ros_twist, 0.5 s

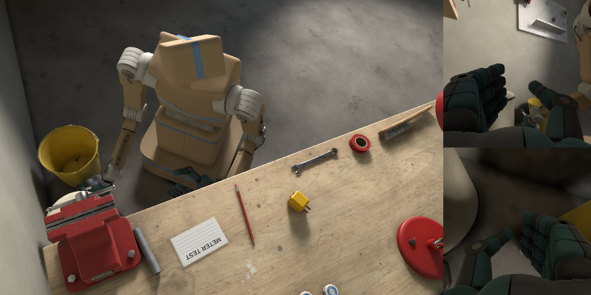R 522 -391 45, 39 -47 -79, -56 -80 20, 19, tips 0 -24 180, 43 21 183, 14 21 183, -14 21 183, -43 21 183. L 417 75 457, 31 -84 44, -94 -34 0, 50, tips 0 39 180, 43 -36 184, 14 -36 184, -14 -36 184, -43 -36 184. Camera 916 290 1707, -51 -7 -86, -34 93 13

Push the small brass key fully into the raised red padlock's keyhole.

right_twist: {linear: {x: -0.039, y: 0.051, z: 0.000}, angular: {x: -0.02, y: 0.01, z: 0.50}}
right_gripper: {position: 0.020}
right_thumb: {thumb_x: 0.000, thumb_y: 0.000, thumb_z: 0.000}
right_index: {index_x: 0.000, index_y: 0.000, index_z: 0.000}
right_middle: {middle_x: 0.000, middle_y: 0.000, middle_z: 0.000}
right_ring: {ring_x: 0.000, ring_y: 0.000, ring_z: 0.000}
right_little: {little_x: 0.000, little_y: 0.000, little_z: 0.000}
left_twist: {linear: {x: 0.000, y: 0.000, z: 0.000}, angular: {x: 0.00, y: 0.00, z: 0.00}}
left_gripper: {position: 0.050}
left_thumb: {thumb_x: 0.000, thumb_y: 0.000, thumb_z: 0.000}
left_index: {index_x: 0.000, index_y: 0.000, index_z: 0.000}
left_middle: {middle_x: 0.000, middle_y: 0.000, middle_z: 0.000}
left_ring: {ring_x: 0.000, ring_y: 0.000, ring_z: 0.000}
left_little: {little_x: 0.000, little_y: 0.000, little_z: 0.000}
